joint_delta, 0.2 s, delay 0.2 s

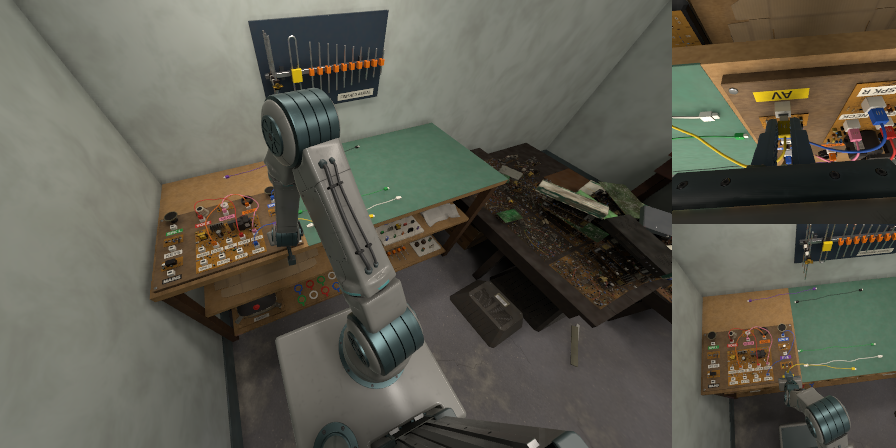R joints -10 37 10 134 29 -32 -16, 529 119 55, 61 2 -79, -3 100 0, 13. Torso joints 520. Base. Camera -6 122 745, 58 -23 -78, -37 -93 0

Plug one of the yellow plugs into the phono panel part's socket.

R501521499492493495501487
